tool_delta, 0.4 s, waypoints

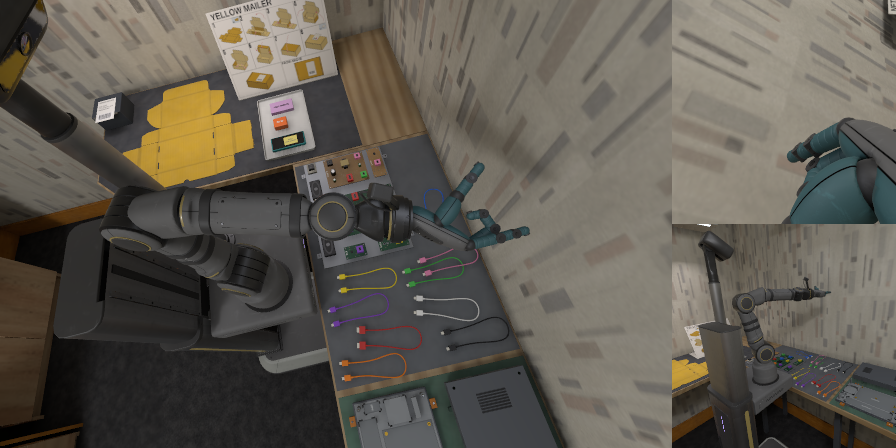R 166 373 182, 85 -21 49, 53 37 -76, 61, tips 13 -11 103, 13 89 104, 5 37 63. Base. Camera 903, -11 91 39, 99 12 0

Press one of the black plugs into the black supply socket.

R467625417415469496499t500500500i501500500m500500500 B500500500
